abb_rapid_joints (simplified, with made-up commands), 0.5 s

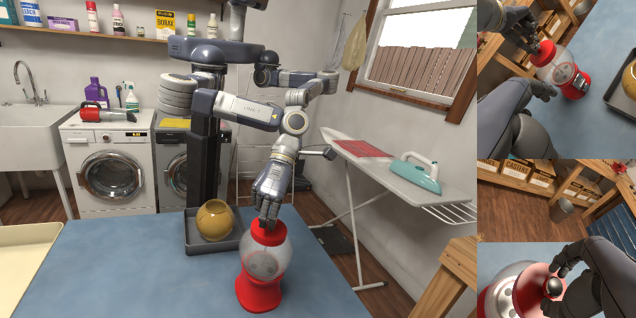R joints 59 91 -98 85 55 -93 108, 533 -443 1090, 0 0 -100, 17 -99 0, 36, tips 15 21 125, 24 72 126, 6 72 125, -10 40 62, -22 39 56. L joints -4 94 -97 83 79 -48 25, 429 -201 1111, 0 0 -100, -38 93 0, 96, tips 15 13 123, 24 -106 124, 6 -106 125, -10 -40 66, -21 -39 60. Torso joints 717. Base. Camera 715 -890 1468, -50 75 -43, 81 58 9
T_ROB_R: MoveAbsJ [58.9,90.7,-97.7,84.5,55.5,-92.9,107.7], v10, fine, tool0;
T_ROB_R: g_MoveTo 36.0;
T_ROB_R: Set_thumb [14.7,21.3,124.5];
T_ROB_R: Set_index [23.6,72.2,125.7];
T_ROB_R: Set_middle [5.9,72.4,125.1];
T_ROB_R: Set_ring [-10.1,40.1,62.3];
T_ROB_R: Set_little [-21.6,39.2,56.4];
T_ROB_L: MoveAbsJ [-3.7,93.9,-97.4,83.2,79.1,-48.4,25.0], v10, fine, tool0;
T_ROB_L: g_MoveTo 96.0;
T_ROB_L: Set_thumb [15.3,12.5,122.6];
T_ROB_L: Set_index [23.7,-105.6,123.9];
T_ROB_L: Set_middle [6.0,-106.4,125.2];
T_ROB_L: Set_ring [-9.8,-40.4,65.8];
T_ROB_L: Set_little [-21.0,-39.1,59.7];
Set_torso [717.2];
Set_base [0.0,0.0,0.0];

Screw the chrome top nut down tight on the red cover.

T_ROB_R: MoveAbsJ [78.6,92.9,-99.8,93.7,65.2,-51.0,47.5], v200, fine, tool0;
T_ROB_R: g_MoveTo 36.4;
T_ROB_R: Set_thumb [14.2,20.5,124.5];
T_ROB_R: Set_index [23.4,72.2,125.7];
T_ROB_R: Set_middle [5.9,72.8,125.1];
T_ROB_R: Set_ring [-10.0,40.1,65.4];
T_ROB_R: Set_little [-21.3,38.8,59.9];
T_ROB_L: MoveAbsJ [-3.5,93.5,-96.7,83.1,79.0,-48.9,24.6], v10, fine, tool0;
T_ROB_L: Set_thumb [15.3,12.8,122.8];
T_ROB_L: Set_middle [5.9,-107.0,125.1];
T_ROB_L: Set_ring [-9.9,-40.3,65.7];
T_ROB_L: Set_little [-21.6,-39.2,59.1];
Set_torso [715.1];
Set_base [0.0,0.1,0.0];
